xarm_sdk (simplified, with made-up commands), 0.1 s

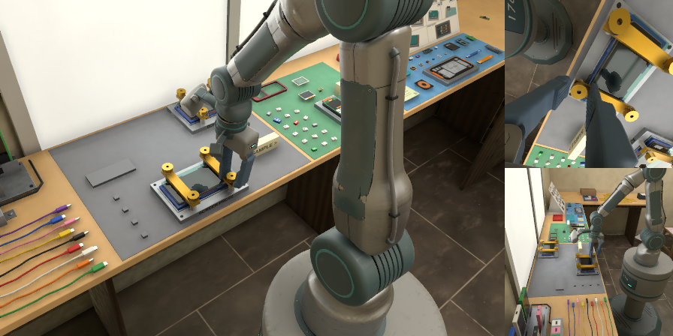R 377 -165 57, 6 -1 -100, 98 -19 6, 31. Base. Camera 22 474 760, 30 -67 -68, -88 -47 6
arm.set_servo_cartesian([376.8, -165.4, 57.4, 176.5, 0.1, 78.9])
arm.set_gripper_position(297)
base.move(0.0, 0.0, 0.0)

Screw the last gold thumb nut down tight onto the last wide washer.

arm.set_servo_cartesian([376.5, -157.3, 57.3, 176.3, 0.0, 108.4])
